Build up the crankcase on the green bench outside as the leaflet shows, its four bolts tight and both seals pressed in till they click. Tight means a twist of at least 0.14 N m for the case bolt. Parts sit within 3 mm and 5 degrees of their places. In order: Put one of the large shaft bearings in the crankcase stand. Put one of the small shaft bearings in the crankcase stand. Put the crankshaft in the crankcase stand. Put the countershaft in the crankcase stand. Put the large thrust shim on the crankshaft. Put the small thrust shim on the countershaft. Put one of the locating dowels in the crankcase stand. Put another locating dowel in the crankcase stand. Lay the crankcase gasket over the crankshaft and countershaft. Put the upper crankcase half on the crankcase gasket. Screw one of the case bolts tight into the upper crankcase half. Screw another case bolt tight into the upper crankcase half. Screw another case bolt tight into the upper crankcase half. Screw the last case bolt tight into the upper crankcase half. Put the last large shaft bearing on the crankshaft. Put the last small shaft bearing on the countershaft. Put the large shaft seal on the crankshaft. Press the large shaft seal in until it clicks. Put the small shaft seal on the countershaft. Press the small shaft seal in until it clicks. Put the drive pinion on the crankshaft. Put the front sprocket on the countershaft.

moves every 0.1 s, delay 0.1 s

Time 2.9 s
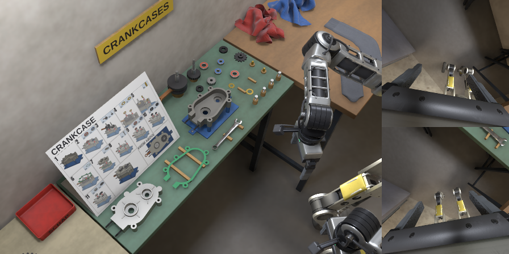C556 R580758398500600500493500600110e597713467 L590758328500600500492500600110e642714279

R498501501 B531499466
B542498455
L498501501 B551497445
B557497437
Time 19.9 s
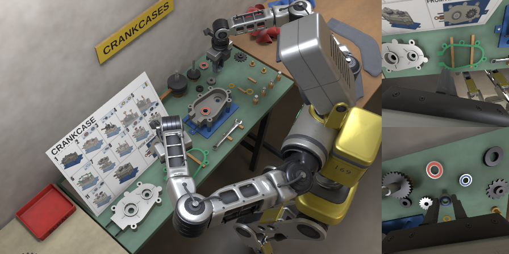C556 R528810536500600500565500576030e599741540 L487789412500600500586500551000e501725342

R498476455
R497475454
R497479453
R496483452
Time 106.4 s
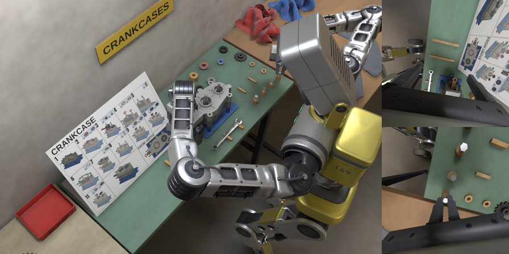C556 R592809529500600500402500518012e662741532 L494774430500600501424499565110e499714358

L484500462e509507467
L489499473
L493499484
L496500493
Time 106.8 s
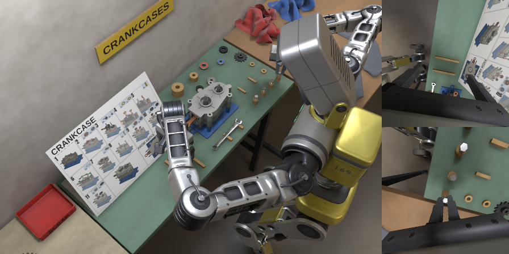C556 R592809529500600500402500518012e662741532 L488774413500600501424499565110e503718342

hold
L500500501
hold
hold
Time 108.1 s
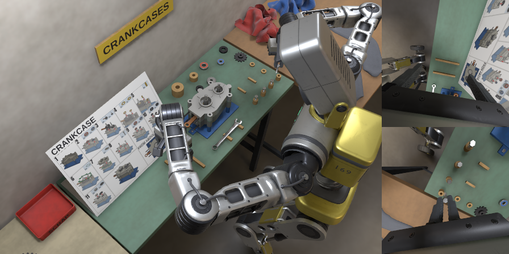C556 R585794524500600500400500490012e656740535 L487774411500600500424500565110e504718341

R459484469500466500500
R459483469500466500500
R460484468499466500500
R460483469499466501500
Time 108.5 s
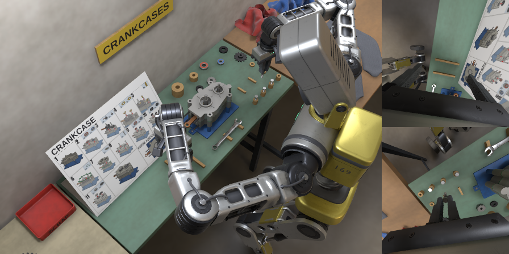C556 R568786511501600501419501441012e632736543 L487774411500600500424500565110e504718341

R459482469500466501500e444486496
R460483469500466500500e445485491
R461483470500467500500
R463485472499469501500
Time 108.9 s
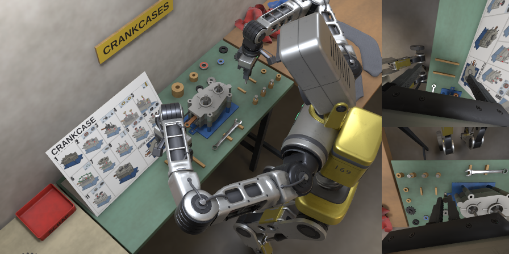C556 R550779497501600501459501409012e606730541 L487774411500600500424500565110e504718341

R471496478499473501500
R479507484500478500500
R489512492500487500500
R497513498500494501500
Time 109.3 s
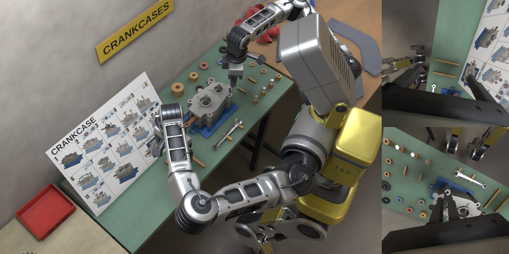C556 R537776486500600500499500400012e590729535 L487774411500600500424500565110e504718341

R500508500
R500503501500500500500
R500500500
hold
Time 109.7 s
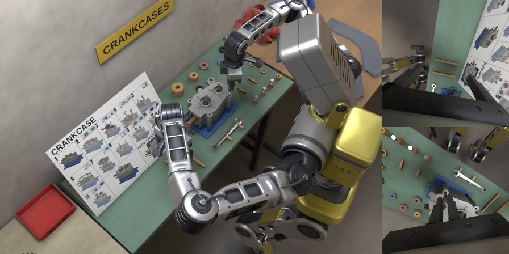C556 R536780486500600500505500400012e589731535 L487774411500600500424500565110e504718341

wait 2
R500501500
R501502500
R501504500
R500506500
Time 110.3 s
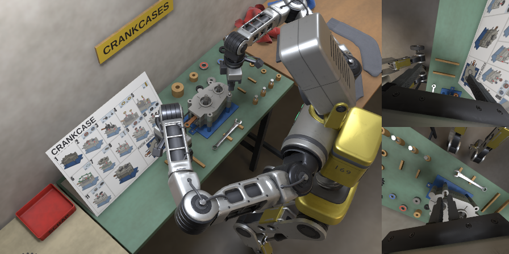C556 R537780486500600500505500400012e589731535 L487774411500600500424500565110e504718341

hold
hold
hold
R500504500
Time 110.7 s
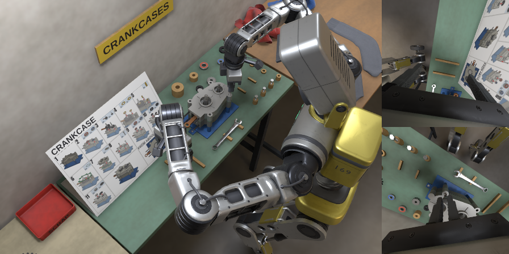C556 R537782486500600500505500400012e589732535 L487774411500600500424500565110e504718341

R500509500
R500514501e501503501
R500516501
R500512500
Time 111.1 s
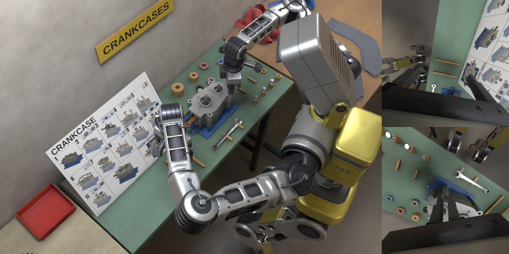C556 R536786486500600500505500400012e589733535 L487774411500600500424500565110e504718341

R500508500
hold
R500501500
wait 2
R500501500500523500500
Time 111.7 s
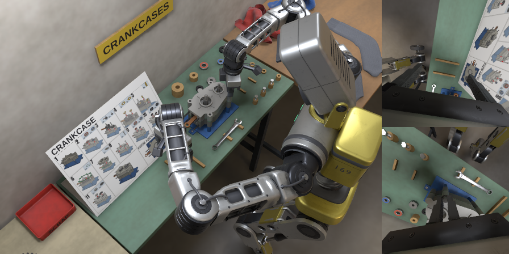C556 R536789486500600500505500400012e589734535 L487774411500600500424500565110e504718341

R500501500500545500500
R500501500500553500500e499497499
R500501500500554500500
R500501500500554500500
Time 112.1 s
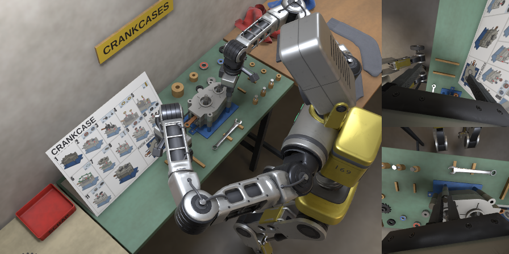C556 R536789486500600500454500411012e589734535 L487774411500600500424500565110e504718341

R500501500500554500500e501496500
R500501500500554500500
R500501500500553500500
R500501500500553500500
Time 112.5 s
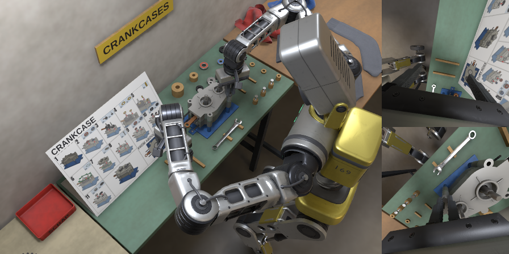C556 R536789486500600500404500473012e589733535 L487774411500600500424500565110e504719341

R500501500500554500500e499496499
R500501500500554500500
R500501500500553500500
R500501500500553500500e500496499
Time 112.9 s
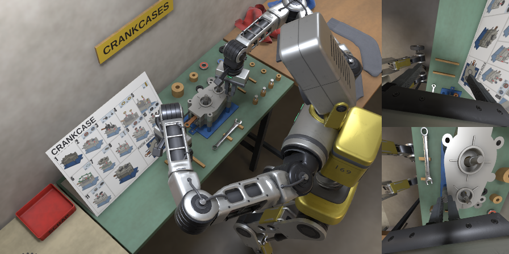C556 R536789486500600500414500551012e589732535 L487774411500600500424500565110e504718341

R500501500500554500500
R500501500500554500500
R500501500500554500500
R500501500500554500500e501495500
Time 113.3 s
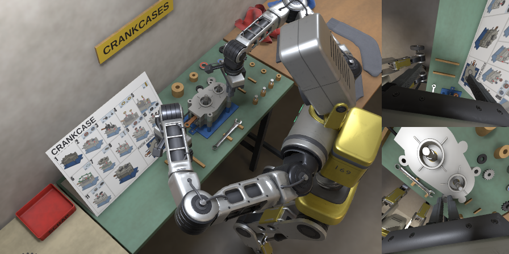C556 R536789486500600500478500598012e589730535 L487774411500600500424500565110e504718341

R500501500500554500500
R500501500500553500500
R500501500500553500500
R500500500500554500500e500495499
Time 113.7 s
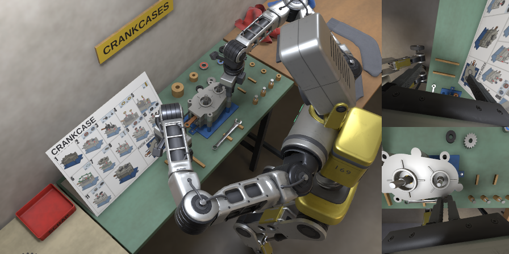C556 R536789486500600500555500583012e589729535 L487774411500600500424500565110e504718341

R500500500500554500500
R500500500500553500500
R500500500500553500500e500495499
R500500500500554500500
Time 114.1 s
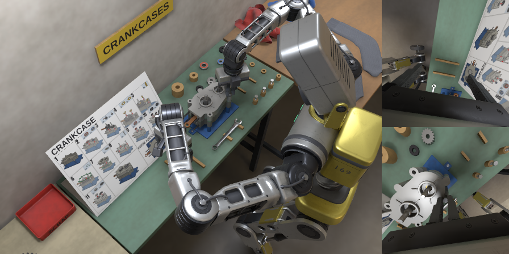C556 R536789486500600500598500518012e590727534 L487774411500600500424500565110e504718341

R500500500500550500510
R500500500500531500508
R500500500500511500500
hold
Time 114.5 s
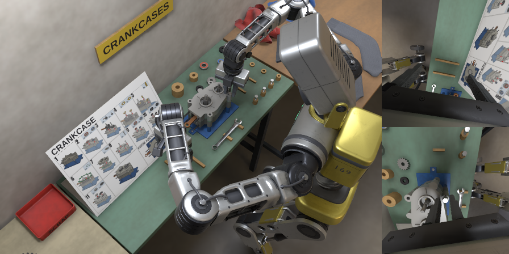C556 R536789486500600500588500453020e590726534 L487774411500600500424500565110e504718341

R500501500500499500500
R500502500500492500500
R500503500500483500500
R500502500500468500500e500500500
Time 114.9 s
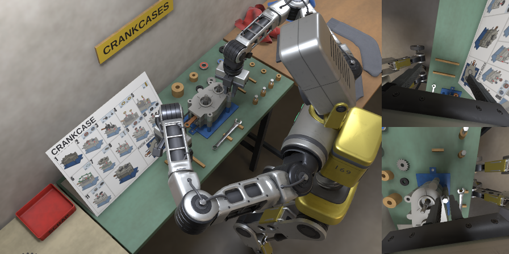C556 R536790486500600500589500455020e590726534 L487774411500600500424500565110e504718341

R500501500500455500500
R500500500500449500500
R500500500500448500500
R500500500500448500500e500503501
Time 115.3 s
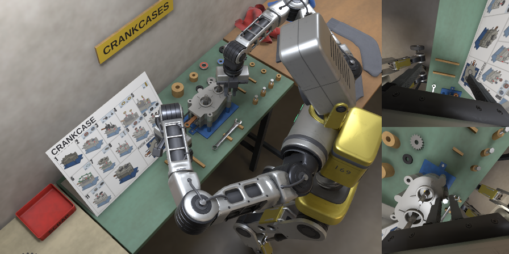C556 R536790486500600500599500514020e589728534 L487774411500600500424500565110e504718341

R500500500500448500500
R500500500500448500500
R500501501500449500500e500502500
R500500500500449500500
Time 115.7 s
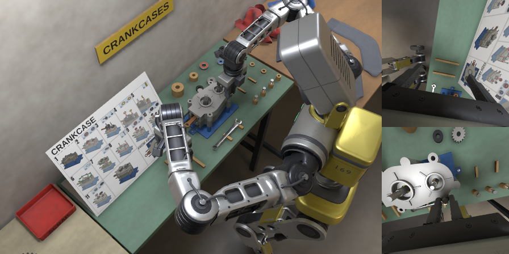C556 R536790486500600500560500580020e589730535 L487774411500600500424500565110e504718341

R500500500500448500500
R500500500500448500500
R500500500500448500500e500501500
R500500500500448500500
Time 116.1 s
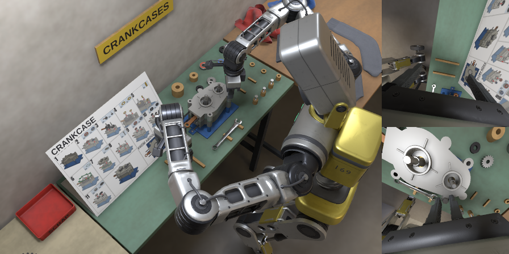C556 R536790486500600500486500599020e589731535 L487774411500600500424500565110e504718341

R500500500500448500500
R500500500500448500500
R500500500500448500500e501501501
R500500500500448500500
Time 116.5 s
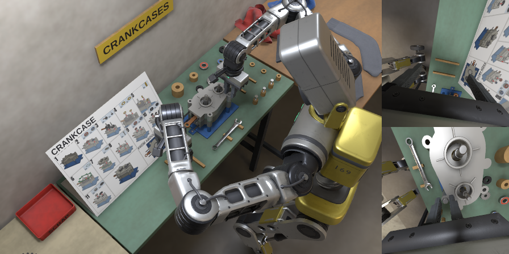C556 R537790486500600500420500560020e589732535 L487774411500600500424500565110e504718341

R500500500500448500500
R499500500500448500500e499502500
R500500500500449500500
R500500500500449500500
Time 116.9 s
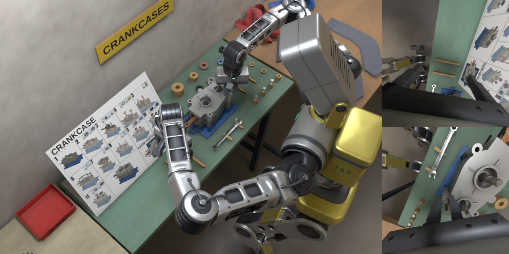C556 R536790486500600500401500486020e589733535 L487774411500600500424500565110e504718341

R500500500500448500500e500501500
R500500500500448501500
R500500500500448501500
R500500500500448500500e501501501
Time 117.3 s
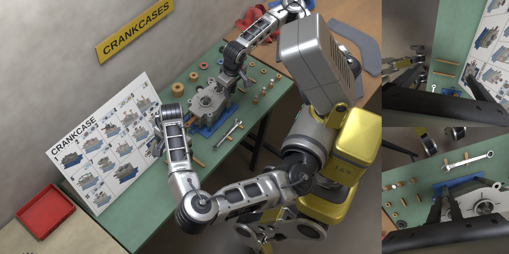C556 R536790486500600500440500420020e589734535 L487774411500600500424500565110e504718341

R500500500500452500500
R500500500500470500500
R500500500500489500500
hold
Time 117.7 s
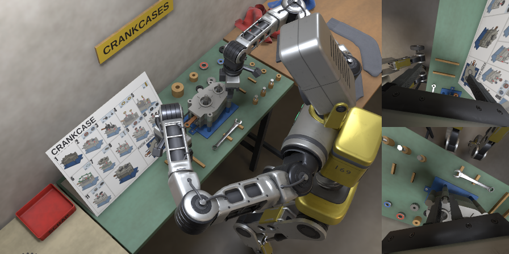C556 R536790486500600500500500400020e589735535 L487774411500600500424500565110e504718341

R500500500500500500487
hold
hold
hold
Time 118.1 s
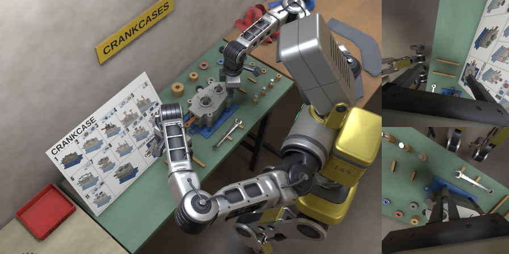C556 R536790486500600500502500400012e589735535 L487774411500600500424500565110e504718341

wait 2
R500500500500523500500
R500500500500545500500
R500500500500553500500e499497499
R500500500500553500500
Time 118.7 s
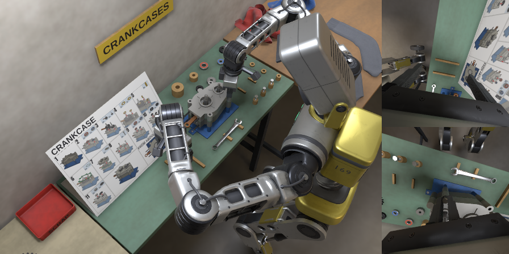C556 R536790486500600500469500405012e589735535 L487774411500600500424500565110e504718341

R500500500500553500500e501495500
R500500500500553500500
R500500500500553500500
R500500500500553500500
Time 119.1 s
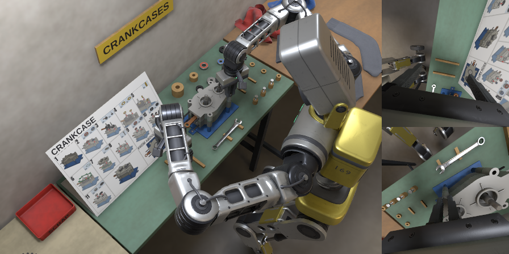C556 R536790486500600500410500456012e589733535 L487774411500600500424500565110e504719341

R500500500500554500500e500497500
R500500500500554500500
R500500500500553500500e499496499
R500500500500553500500
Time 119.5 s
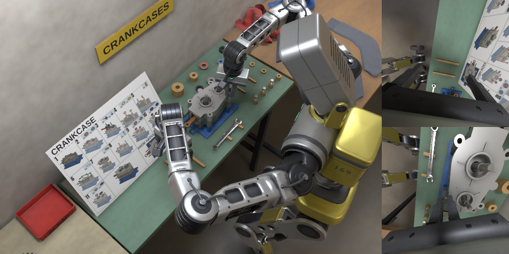C556 R536790486500600500406500535012e589732535 L487774411500600500424500565110e504718341

R500500500500553500500
R500500500499553500500e500496499
R500500500500554500500
R500500500500554500500
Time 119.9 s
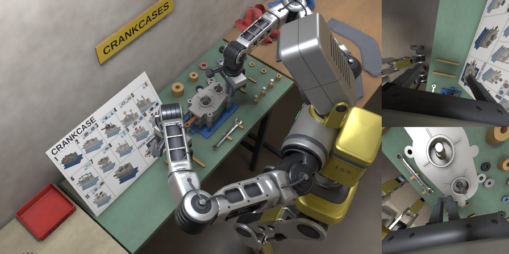C556 R537790486500600500460500591012e589731535 L487774411500600500424500565110e504718341

R500500500500553500500e501496500
R500500500500553500500
R500500500500553500500
R500500500500553500500e501496500
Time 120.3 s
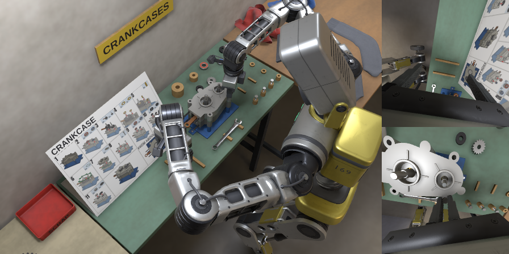C556 R537790486500600500538500592012e589730535 L487774411500600500424500565110e504718341

R500500500500553500500
R500500500500554500500
R500500500500554500500e500495499
R500500500500553500500
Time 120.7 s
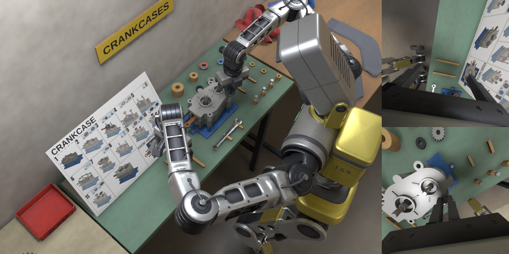C556 R536790486500600500593500536012e589728534 L487774411500600500424500565110e504718341

R500500500500553500500
R500500500500550500510
R500499500500531500508
R500499500500511500500
